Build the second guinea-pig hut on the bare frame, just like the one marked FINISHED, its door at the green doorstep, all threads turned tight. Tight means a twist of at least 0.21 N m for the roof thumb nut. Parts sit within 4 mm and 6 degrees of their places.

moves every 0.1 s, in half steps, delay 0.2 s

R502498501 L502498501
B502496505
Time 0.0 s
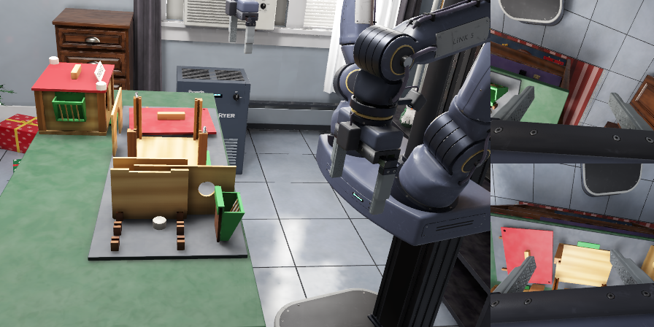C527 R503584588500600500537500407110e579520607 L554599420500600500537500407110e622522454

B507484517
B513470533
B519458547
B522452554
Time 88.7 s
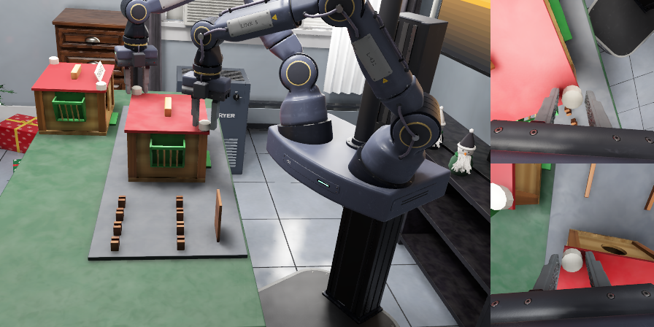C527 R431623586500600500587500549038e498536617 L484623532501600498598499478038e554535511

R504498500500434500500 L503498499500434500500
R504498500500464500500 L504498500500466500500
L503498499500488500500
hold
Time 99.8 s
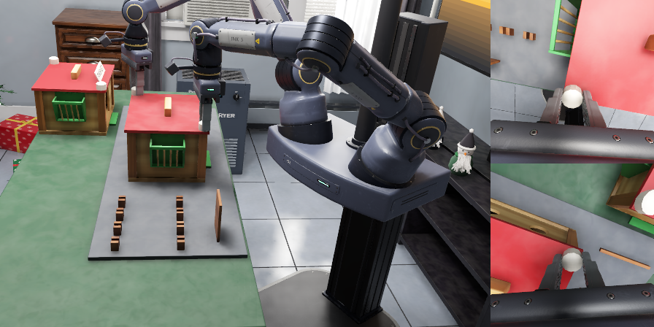C527 R431623587500600500451500587028e501530598 L484623532501600498481502598028e544553484

R503498499500538500510e498500454 L502496501500524500510
R503496499500528500500e501500447 L502496501500516500500
hold
L502496501500502500500
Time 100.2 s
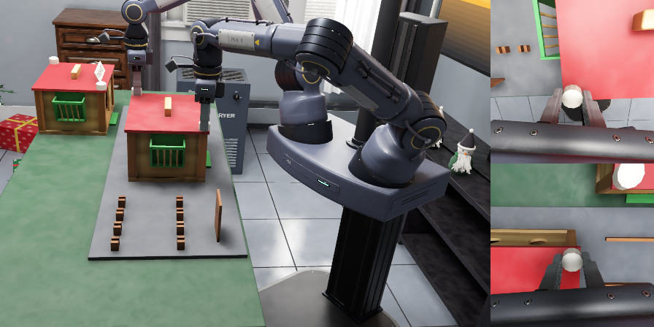C527 R431623586500600500480500598028e501529593 L485623532501600498502502600028e544554483

L504500500
hold
R503498499
hold
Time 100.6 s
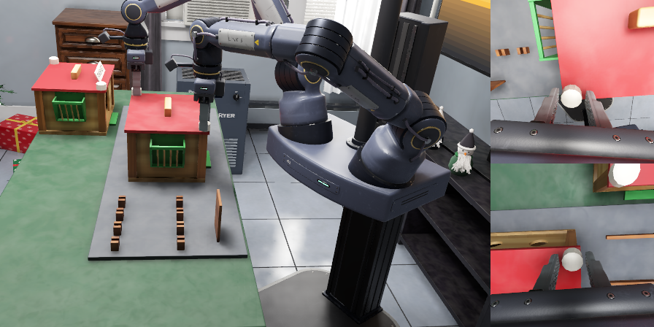C527 R431623586500600500482500598038e502529590 L484623532501600498504502600038e544555483

hold
R502498501500454500500 L503498499500456500500
R502498501499408502500 L503498499499414502500e506488507
R504498501499388502500 L502498501499396502500
R504498500500388500500 L504498501499396502500
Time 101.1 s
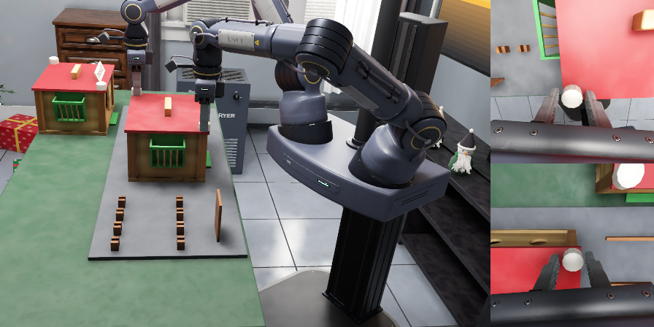C527 R431623586501600500470500595038e501529591 L484623532501600499491502600038e544554483

R503498499500388500500 L503496499499396502500
R503496499500390500500 L503498499499398502500
R503496499500388500500 L503498499499396502500
R502498501500388500500 L504498500499396502500e507486515
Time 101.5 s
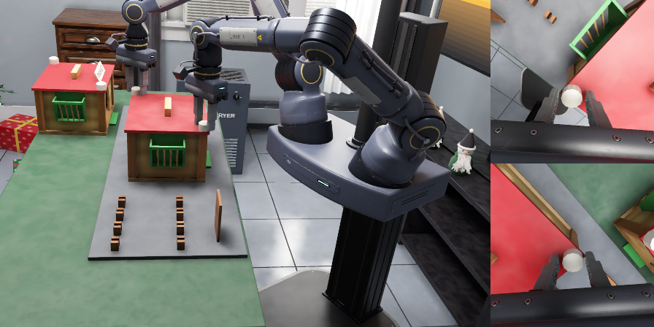C527 R431623586500600500409500542038e501529596 L484623532501600499424501565038e546550486

R502498501500388500500 L504498500499396502500
R504498500500388500500 L502498501499396502500
R504498500500388500500 L502498501499396502500
R504498500500388500500 L503498499499396502500
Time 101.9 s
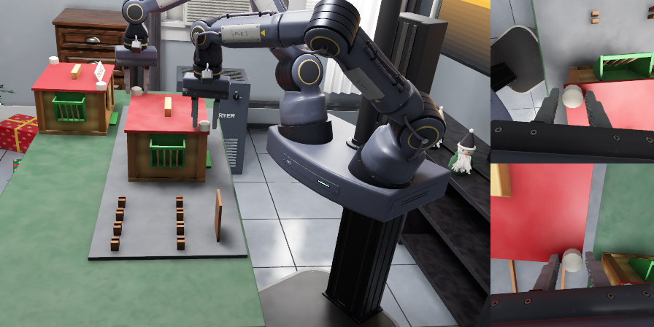C527 R431623586500600500408500460038e501530600 L485623532501600499400500493038e548546490

R503496499500386500500 L503498499499394502500
R503498499500386500500 L504498500499394502500
R502498501499388502500 L503498499501396503500
R502498501499388502500 L503498499501396503500e504490519
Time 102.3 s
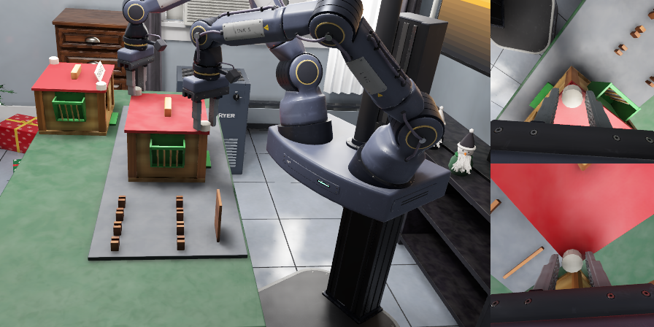C527 R431623586500600500468500405038e500531603 L484623532500600498434499425038e550542495

R503498499500386500500 L502498501499394502500
R503498499500390500500 L504500500500398500500
R503498499500388500500 L504498500500396500500
R504496500500388500500 L503498499499396502500
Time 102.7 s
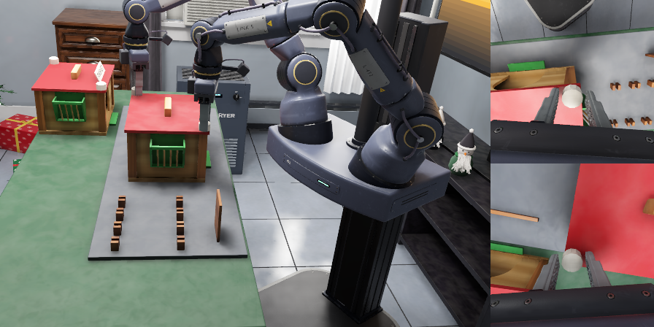C527 R431623586500600500549500413038e500532607 L484623532500600499506499400038e551539500

R504498500500388500500 L502498501499398502500
R502498501499388502500 L503498499499398502500
R502498501499386502500 L503498499499394502500
R503498499502388501500 L503498499499396502500
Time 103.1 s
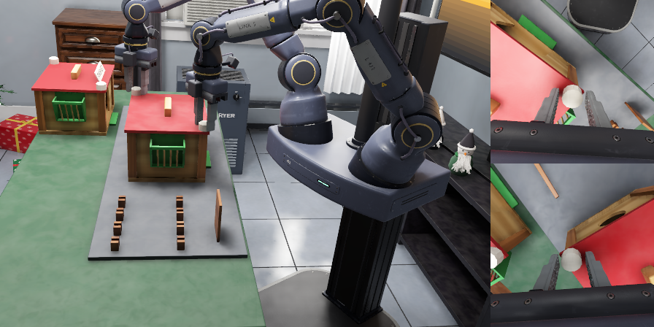C527 R431623586501600500597499477038e499533609 L484623532501600499573499432038e553537506

R503498499502388501500 L504498501499398502500
R503498499500392500500 L502498501499404502500
R504498500500400500500 L503500499499420502500e502498516
R504498500499414502500e495508518 L503500499499440502500
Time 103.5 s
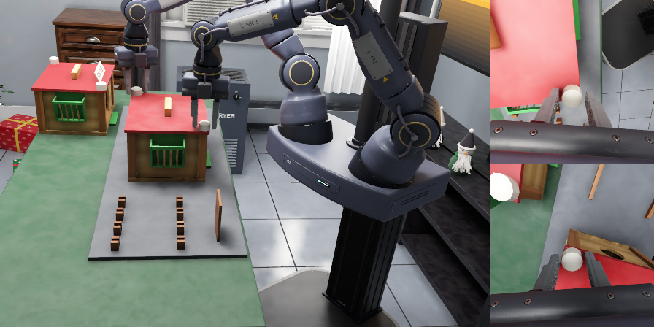C527 R431623586500600500581500558038e499534612 L484623532501600499600499504038e555535513

R503498499499448502500 L504498500500468500500
hold
R503498499500498500500
R503498499500500500462 L503500499500500500462
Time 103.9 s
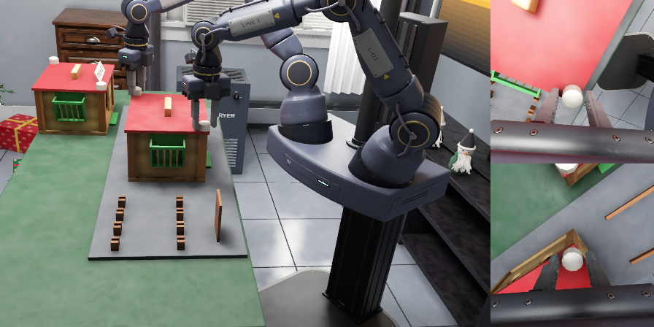C527 R431623586500600500534500594038e499535615 L484623532501600499588500547038e555534516

hold
L503498499
hold
hold
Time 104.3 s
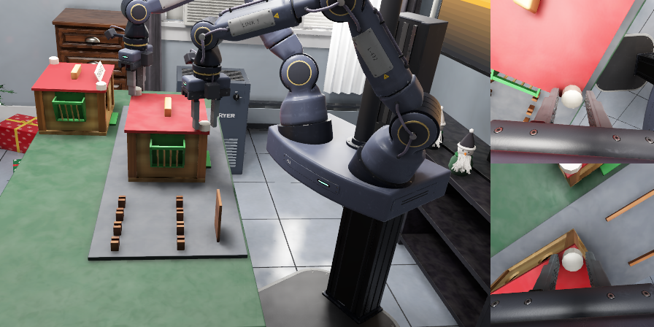C527 R431623586500600500533500594032e498535615 L484623532501600499588500547030e555535516

hold
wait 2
R503498499500548500500 L503498499500546500500
R503498499500594500500 L504498500502594501500
R503498499500610500500 L503498499503612499500
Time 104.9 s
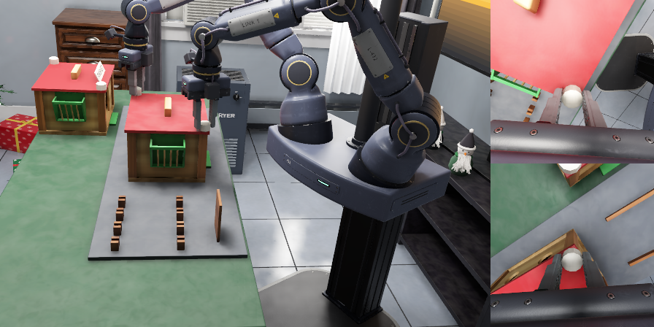C527 R431623586500600500546500589029e498535615 L484623532501600498593500535029e555535515

R504498500500610500500 L503498499501612498500
R504498501500614500500 L503498499501612498500
R504496501500614500500 L503498499501612498500
R504496500500614500500 L503498499501614498500
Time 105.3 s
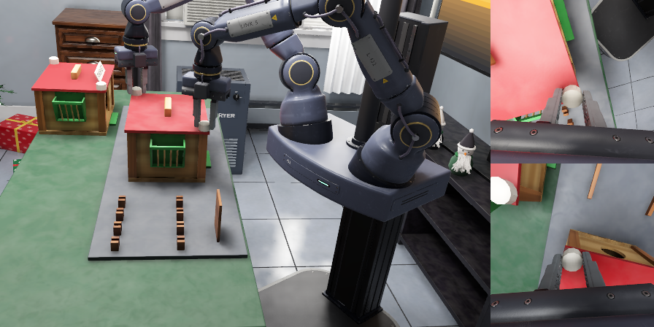C527 R431623586500600500593500537029e499534612 L485623532500600499593499464029e554535510

R504496500500612500500 L503498499500612500500
R504496500500612500500 L503498499500612500500
R504496500500612500500 L502498501500612500500
R504496500500614500500 L502498501501614498500
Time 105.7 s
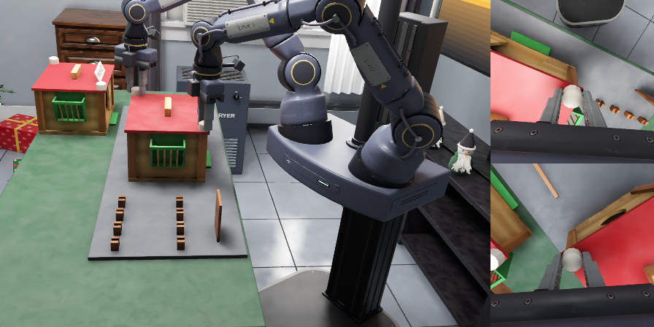C527 R431623586500600500585500447029e500532608 L485623532500600499527499404029e552538502

R504496500500612500500 L502498501501612498500e486522469
R504496500498612499500 L502498501501612498500
R506496500498614499500 L502498501502614501500
R504496500500614500500 L502498501502614501500
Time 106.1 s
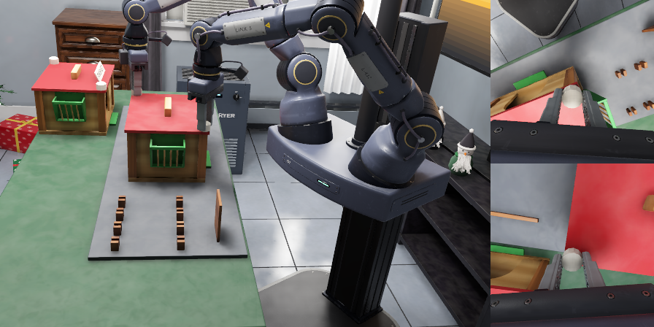C527 R431623586500600500527500404029e500531606 L485623532501600498456499410029e550541497

R505496498501616498500 L502498501501616498500
R505496498498614499500 L502498501501614498500
R505496498500612500500 L504498501501612498500
R505496498500614500500e498498489 L504498501503614499500
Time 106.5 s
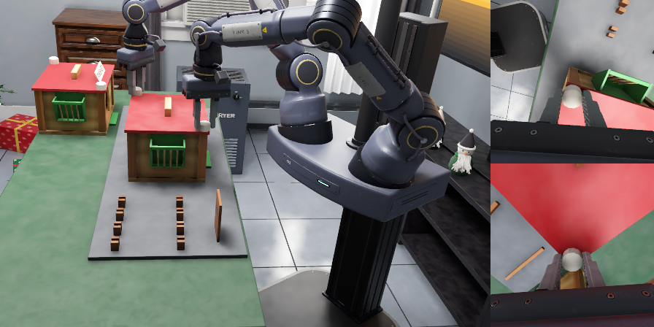C527 R431623586500600500446500416029e501531602 L484623532501600498404500473029e548544492

R505496498500614500500 L504498501501614498500e486528475
R505496498498612499500 L504498501501612498500
R505496498498614499500 L504496501501614498500
R504496501500612500500 L503498499501612498500
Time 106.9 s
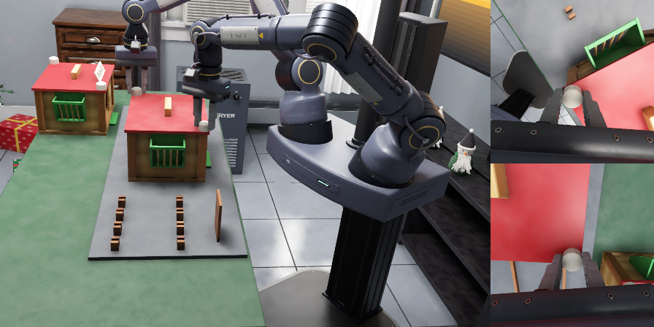C527 R431623586500600500401500484029e501530599 L484623532500600498416501554029e546549487

R504498500500612500500 L502498501501612498500
R504498500500594500500 L502498501503594499500
R504498500500570500510 L504498501500570500510
R504498500500540500508 L504498501500540500508
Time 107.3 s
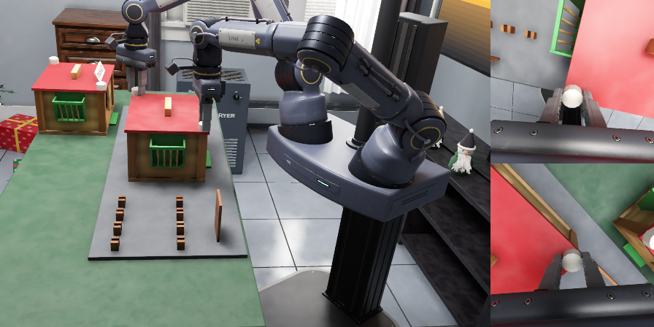C527 R431623586500600500419500559030e501529595 L484623532501600499480502598030e544553484

hold
hold
hold
L503500499
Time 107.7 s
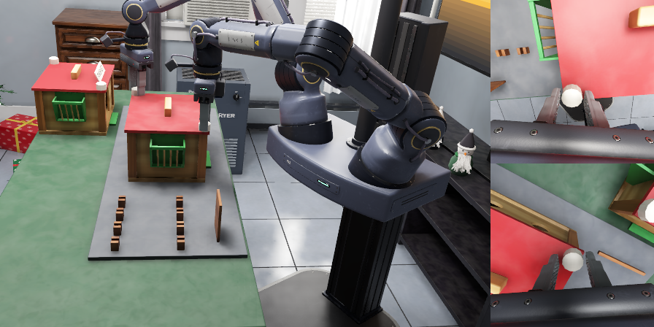C527 R431623586500600500437500577039e502529593 L484622532501600499505501600038e544555483

hold
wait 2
R503498499500454500500 L504500500501454503500e503496499
R503498499500408500500 L504502500501406503500
R502496501500388500500 L503500499502384501500
